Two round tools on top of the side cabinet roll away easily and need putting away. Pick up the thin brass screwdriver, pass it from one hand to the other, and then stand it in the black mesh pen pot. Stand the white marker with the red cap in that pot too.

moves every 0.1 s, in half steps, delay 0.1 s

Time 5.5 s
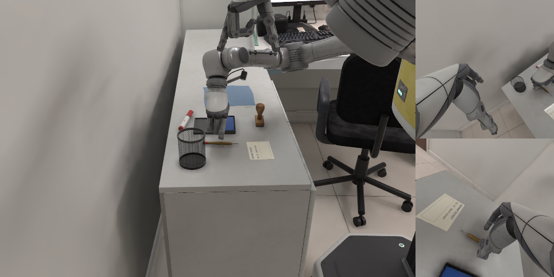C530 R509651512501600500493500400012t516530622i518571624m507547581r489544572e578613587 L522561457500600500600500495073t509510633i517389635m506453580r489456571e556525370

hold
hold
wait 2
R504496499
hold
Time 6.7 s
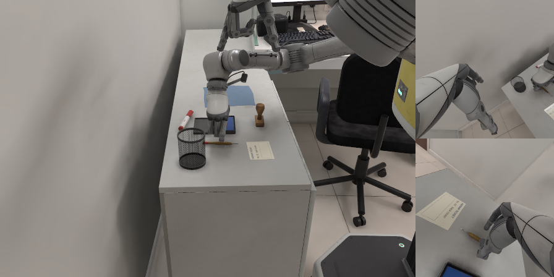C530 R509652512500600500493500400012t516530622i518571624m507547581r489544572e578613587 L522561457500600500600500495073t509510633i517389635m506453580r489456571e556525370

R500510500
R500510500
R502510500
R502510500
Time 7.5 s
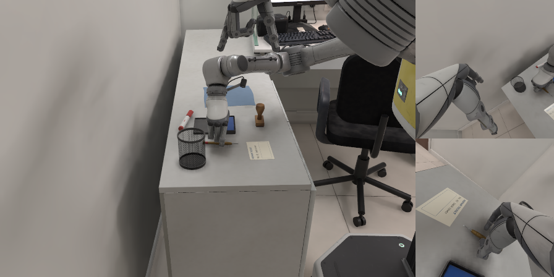C530 R509656512500600500494500400012t516530622i518571624m507547581r489544572e578615586 L522561457500600500600500495073t509510633i517389635m506453580r489456571e556525370

R502510498
R502510500
R502510500
R502512500
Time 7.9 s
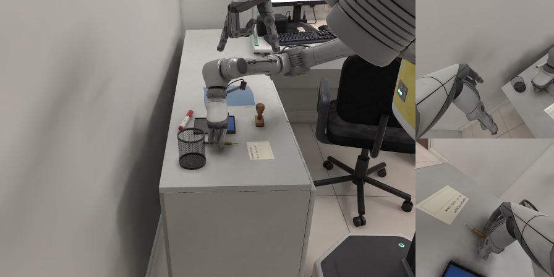C530 R509658512500600500494500400012t516530622i518571623m507547581r489544572e579616586 L522561457500600500600500495073t509510633i517389635m506453580r489456571e556525370

R502498500i499501501
Rt500503500i500499500m500500499r500500499
Rt500506499i500496499m500500497r500500497
Rt500506499i501495499m500500496
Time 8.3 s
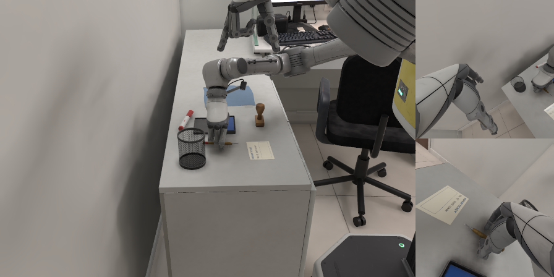C530 R509658512500600500494500400012t516531622i518571623m507547580r489544572e579616586 L522561457500600500600500495073t509510633i517389635m506453580r489456571e556525370

Rt500504499i501495499r500500497
Rt500502499m500500497r500500497
Rt499496501i499503502m500500503r500500502
Rt499494501i499506502m500500502r500500504
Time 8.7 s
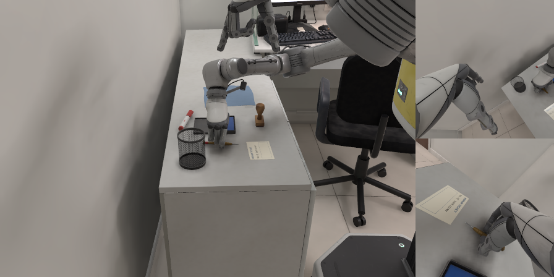C530 R509659512500600500494500400003t517536621i519565622m507547576r489544568e579616586 L522561457500600500600500495073t509510633i517389635m506453580r489456571e556525370

R502500500m500500502
R502504500i499504501m500501502
R502508500
R502512500i499503501m500500502
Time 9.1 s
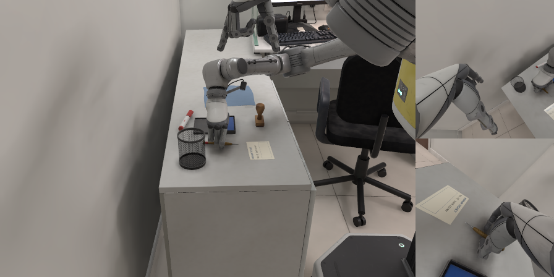C530 R509659512500600500494500400011t516531622i518569623m507547579r489544571e579616586 L522561457500600500600500495073t509510633i517389635m506453580r489456571e556525370

R502498500i499504502
Rt500500501
hold
hold
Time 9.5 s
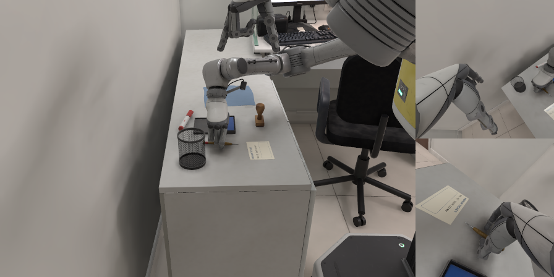C530 R509658512500600500494500400012t516530622i518571623m507547580r489544571e579616586 L522561457500600500600500495073t509510633i517389635m506453580r489456571e556525370

hold
Ri499502502
Rt500502500i500500501
Rt501505500i501496500
Rt501505500i501495500
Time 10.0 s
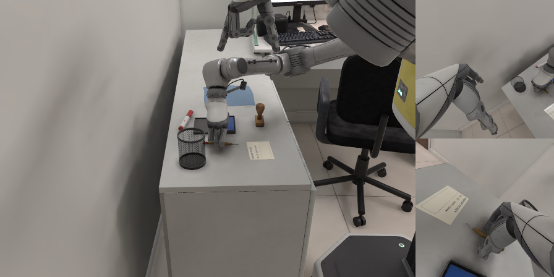C530 R509658512500600500494500400012t516531622i518571624m507547580r489544571e579616586 L522561457500600500600500495073t509510633i517389635m506453580r489456571e556525370

Rt501505500
Rt501505500i500495500
Rt501505500i500496500
Rt501505500i500496500
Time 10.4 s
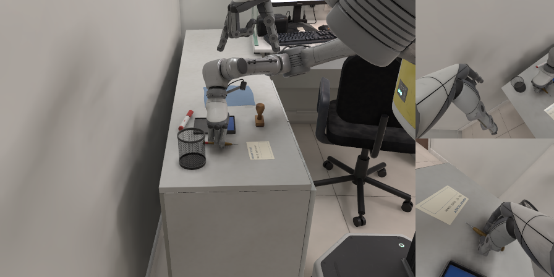C530 R509658512500600500494500400003t517537622i519566623m507547580r489544571e579616586 L522561457500600500600500495073t509510633i517389635m506453580r489456571e556525370

Rt501505500i501496500
Rt500501500i500499500
Rt500503498i500497498m500500498r500500498
R502502500t500504498i500496498m500500496r500500497
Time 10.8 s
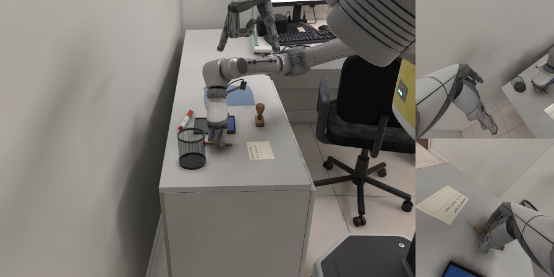C530 R509658512500600500494500400000t518541623i519563624m507547580r489544571e579616586 L522561457500600500600500495073t509510633i517389635m506453580r489456571e556525370

Rt501505498i501495498r500500497
R502500500m500500497r500500497
Rm500500497r500500497
Rm500500497r500500497
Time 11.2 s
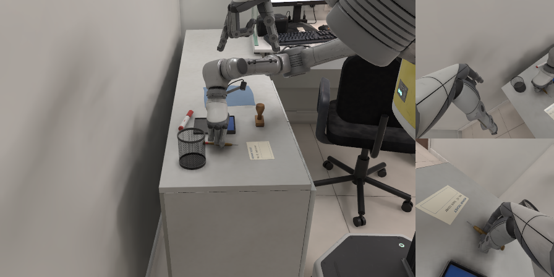C530 R509659512500600500494500400000t518541622i519563623m507547576r489544568e579616586 L522561457500600500600500495073t509510633i517389635m506453580r489456571e556525370

R502498500m500500497r500500497 L500500500t500496501i499502501
R502490500m500500497r500501497 L495502505t501493501i499506501
R502480500 L490506510502502498500t502490501i500509501
R502470500m500501498r500501498 L483510517502504498500t502490500i500510500
